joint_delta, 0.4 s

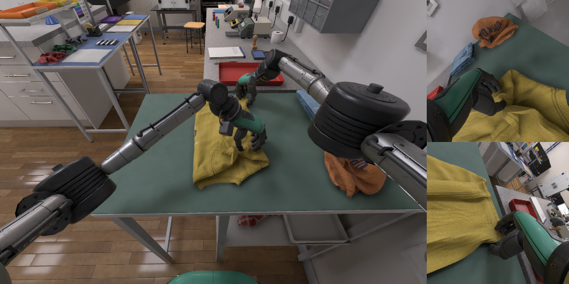R joints 87 4 -82 11 101 -49 -47, 742 -135 916, 11 -10 -99, 73 68 2, 38, tips 15 21 124, 21 73 125, 4 73 125, -13 74 121, -27 76 110. L joints 58 11 -55 85 67 -74 -28, 474 -108 920, 1 -3 -100, -10 99 -3, 28, tips 15 -25 124, 21 -68 126, 4 -69 125, -12 -69 122, -27 -71 109. Torso joints 271. Base. Head 0 42. Camera 124 0 1324, 68 0 -74, 0 -100 0

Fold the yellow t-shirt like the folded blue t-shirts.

R497497527495472497498501t500500500i500500500r500500500l500500500 L500499500495500502496501t500500500i500500500m500500500r500500500l499500500 B500500500 E500501
